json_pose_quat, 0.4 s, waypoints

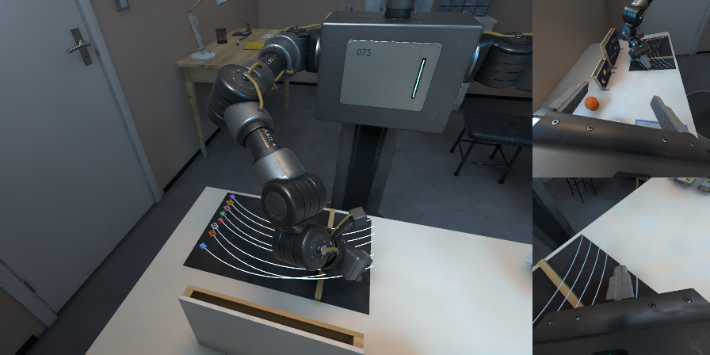R 518 14 20, -54 54 -65, 61 78 14, 0. L 541 363 231, 31 -86 -40, -90 -12 -42, 110. Base. Camera 921 -41 529, -73 -28 -62, -33 94 -4
{"right": {"position": [0.518, 0.014, 0.020], "rotation": [0.371, -0.271, -0.866, -0.196], "gripper": 0.000}, "left": {"position": [0.541, 0.363, 0.231], "rotation": [0.198, 0.550, -0.633, 0.508], "gripper": 0.110}, "base": [0.000, 0.000, 0.000]}

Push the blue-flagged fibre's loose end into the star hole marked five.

{"right": {"position": [0.527, 0.016, 0.042], "rotation": [0.369, -0.282, -0.863, -0.200]}}
